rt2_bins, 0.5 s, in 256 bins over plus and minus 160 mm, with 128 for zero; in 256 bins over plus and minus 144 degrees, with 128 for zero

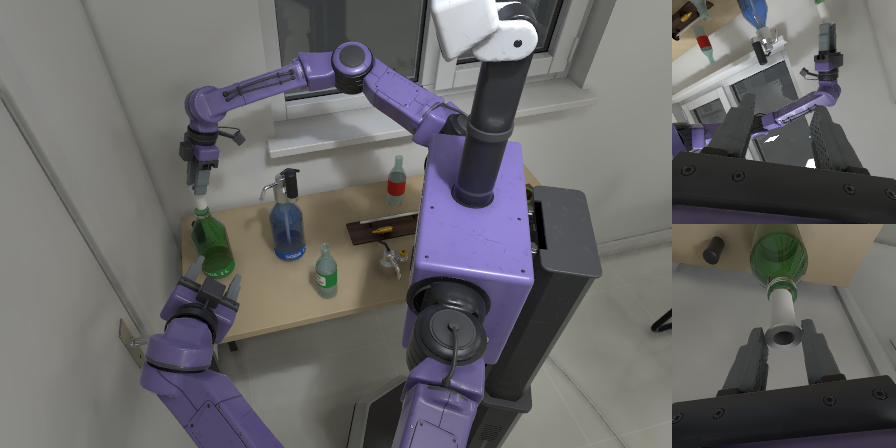R 670 -172 314, 23 26 -94, -74 67 1, 36. L 442 185 463, 20 -91 -35, 86 0 51, 56. Base. Camera 139 610 1075, 16 -68 -72, -98 -21 -2

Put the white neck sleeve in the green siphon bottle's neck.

0 129 131 121 128 128 128 176 128 128 128 128 128 128 103 128 128 128
